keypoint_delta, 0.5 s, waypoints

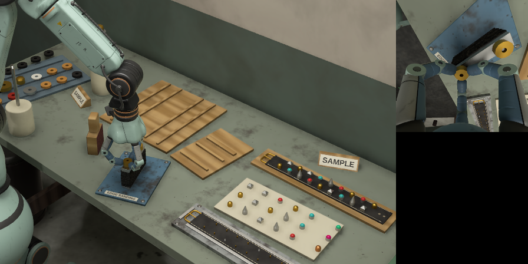R -154 1056 1330, -1 100 0, 100 1 8, 21, tips 0 -19 133, 15 9 133, -16 9 133. Base. Camera 1133, 1 58 81, 100 -2 0

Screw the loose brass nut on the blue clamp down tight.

R500500500517500503482500497t500506496i492495495m508495495
